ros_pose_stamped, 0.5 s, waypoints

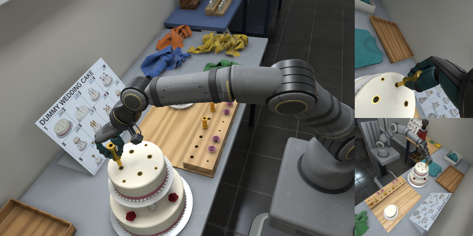R 591 241 329, 0 -1 -100, 90 43 0, 11, tips 13 26 104, 20 49 105, 5 50 105. Base. Camera 183 552 902, 37 -60 -71, -90 -42 -11
pose: {position: {x: 0.5908, y: 0.2410, z: 0.3292}, orientation: {x: 0.535, y: 0.845, z: -0.001, w: 0.003}}
gripper: {position: 0.0106}
thumb: {thumb_x: 0.0131, thumb_y: 0.0263, thumb_z: 0.1045}
index: {index_x: 0.0201, index_y: 0.0486, index_z: 0.1052}
middle: {middle_x: 0.0049, middle_y: 0.0504, middle_z: 0.1051}
base: {forward: 0.0000, left: 0.0000, turn_left: 0.000}

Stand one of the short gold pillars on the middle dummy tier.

pose: {position: {x: 0.5906, y: 0.2414, z: 0.3211}, orientation: {x: 0.535, y: 0.845, z: 0.003, w: 0.011}}
gripper: {position: 0.0000}
thumb: {thumb_x: 0.0140, thumb_y: 0.0352, thumb_z: 0.1024}
index: {index_x: 0.0190, index_y: 0.0444, index_z: 0.1040}
middle: {middle_x: 0.0049, middle_y: 0.0461, middle_z: 0.1038}
base: {forward: -0.0001, left: -0.0001, turn_left: 0.000}
